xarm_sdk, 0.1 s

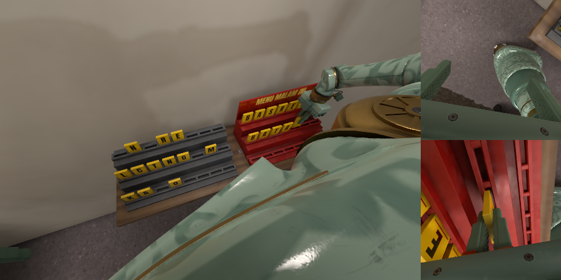R 211 -651 931, 3 10 -99, -94 33 0, 8. L 312 328 1070, 0 0 -100, 0 -100 0, 110. Base. Head -38 56. Camera 93 -44 1458, 44 -34 -83, -61 -79 0
right.set_servo_cartesian([211.0, -650.9, 931.3, -180.0, 5.9, -109.4])
right.set_gripper_position(62)
left.set_servo_cartesian([311.6, 328.4, 1069.6, -180.0, -0.2, 0.1])
left.set_gripper_position(850)
base.move(0.0, 0.0, 0.0)
head.move(-37.9, 55.9)

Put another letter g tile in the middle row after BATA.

right.set_servo_cartesian([210.7, -650.5, 929.8, -180.0, 6.0, -109.4])
right.set_gripper_position(0)
left.set_servo_cartesian([311.7, 328.5, 1069.5, -180.0, -0.2, 0.1])
base.move(0.2, -0.2, 0.0)
